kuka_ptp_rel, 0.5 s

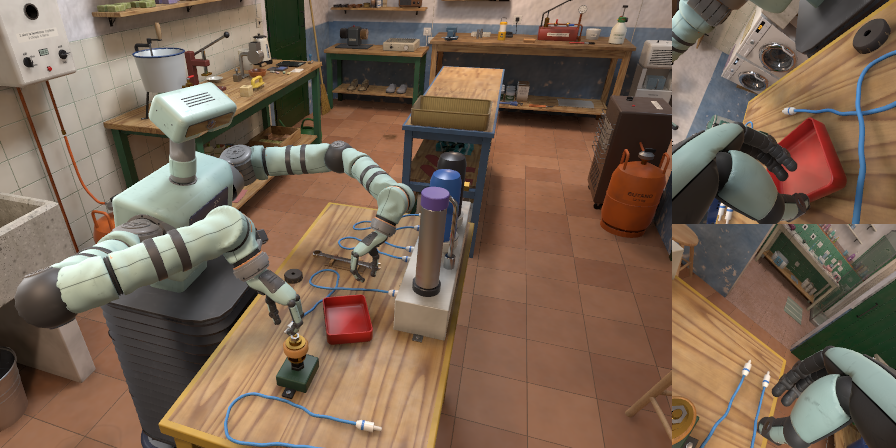R joints 104 100 -71 126 -128 95 -141, 473 -318 1073, 0 0 -100, 97 -26 0, 23, tips 13 22 104, 18 57 105, 3 57 105. L joints 102 40 -81 69 -70 88 59, 545 16 960, 16 -15 -98, 70 72 0, 22, tips 13 -22 104, 20 -57 105, 5 -57 105. Torso joints 192. Base. Camera 772 -902 1662, -27 82 -50, 95 31 -2

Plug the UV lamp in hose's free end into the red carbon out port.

R: GRIP(22.5)
L: PTP_REL {A1 4.03, A2 -6.36, A3 -2.72, A4 -0.29, A5 -1.73, A6 12.22, A7 -15.56}
L: GRIP(22.6)
